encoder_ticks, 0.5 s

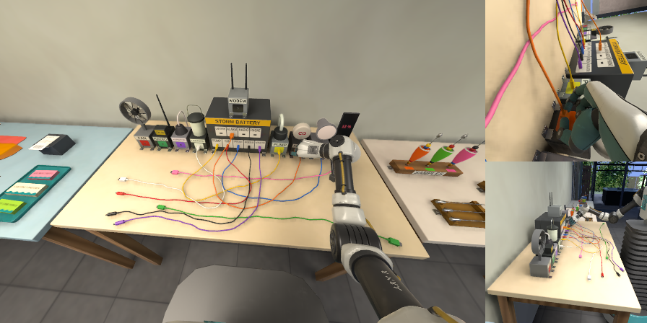R joints 39 14 74 59 -73 -105, 670 -221 34, 69 7 -72, 2 99 11, 3, tips 18 34 107, 20 58 108, 7 45 63, -10 43 56, -22 42 51. Torso joints 333. Base. Camera 95 2 582, 67 6 -74, 8 -100 -1
2497,2213,2890,2714,1219,857,3,18,34,107,20,58,108,7,45,63,-10,43,56,-22,42,51,333,0,0,2048

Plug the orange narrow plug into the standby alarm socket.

2499,2212,2887,2713,1219,856,0,21,52,96,23,41,96,7,46,63,-10,43,56,-22,42,51,333,0,0,2048
